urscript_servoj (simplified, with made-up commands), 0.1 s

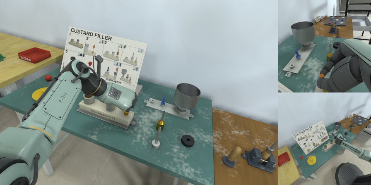R joints -18 -7 103 -48 -79 124, 548 -22 112, 60 -1 -80, -1 -100 0, 0, tips 20 42 148, 22 68 150, 8 53 77, -13 51 68. Torso joints 760. Camera 56 -210 545, 78 23 -58, 36 -93 11
servoj([-0.3157, -0.1182, 1.7891, -0.8352, -1.3737, 2.1661])
rq_move(255)
set_thumb([0.020, 0.042, 0.148])
set_index([0.022, 0.068, 0.150])
set_middle([0.008, 0.053, 0.077])
set_ring([-0.013, 0.051, 0.068])
set_torso([0.760])

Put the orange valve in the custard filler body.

servoj([-0.3319, -0.1438, 1.7929, -0.8402, -1.3647, 2.1877])
set_thumb([0.021, 0.050, 0.146])
set_index([0.024, 0.059, 0.147])
set_middle([0.008, 0.053, 0.076])
